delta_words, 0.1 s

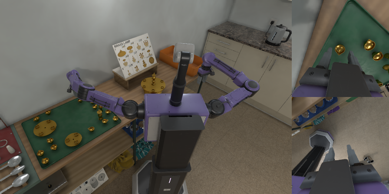R 473 803 1102, 0 100 0, 88 0 47, 42. L -510 966 1060, 0 100 0, 90 0 -44, 53. Base. Camera 1832, 3 67 74, 100 -4 0

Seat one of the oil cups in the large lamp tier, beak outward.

R right 0 L down 18 tipaway 0 B500500500
